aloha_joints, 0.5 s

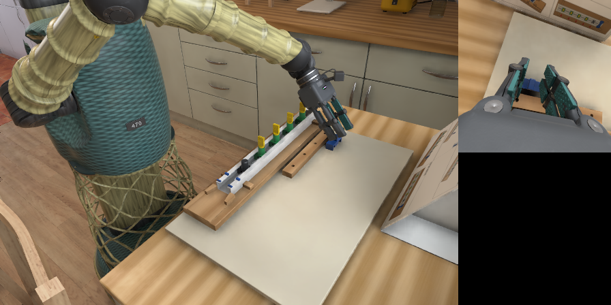R joints 128 -16 66 96 84 58 103, 621 406 73, 60 15 -78, 23 -97 0, 32. Torso joints 447. Base. Camera 1089 -270 587, -67 45 -59, 60 79 -8
[2.240, -0.274, 1.157, 1.673, 1.474, 1.019, 1.795, 0.29, 0.447, 0.000, 0.000, 0.000]

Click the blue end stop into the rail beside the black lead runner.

[2.234, -0.278, 1.149, 1.675, 1.465, 1.014, 1.805, 0.29, 0.447, 0.000, 0.000, 0.000]
